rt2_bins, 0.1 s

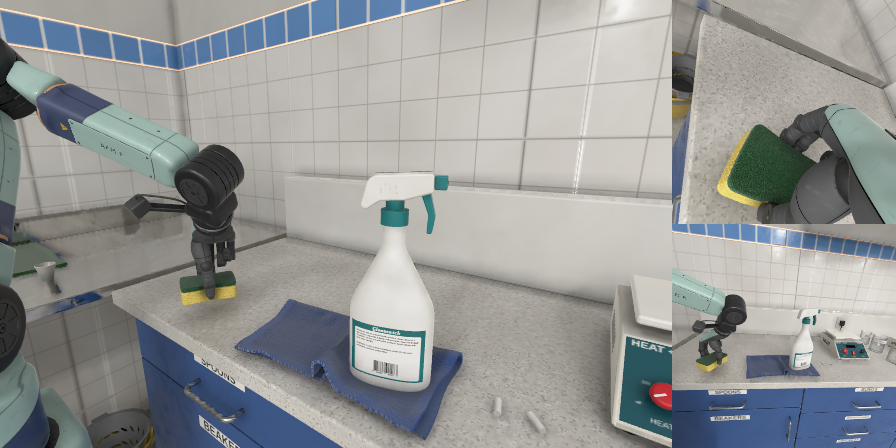R 75 324 947, 0 0 -100, -87 49 0, 49, tips 14 13 125, 24 77 126, 6 77 126, -10 41 64, -21 40 58. Camera 634 -13 1202, -59 77 -23, 80 61 -1

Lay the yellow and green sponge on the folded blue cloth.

0 142 130 128 128 128 115 165 128 128 128 128 128 128 128 128 128 128 128 128 128 128 128
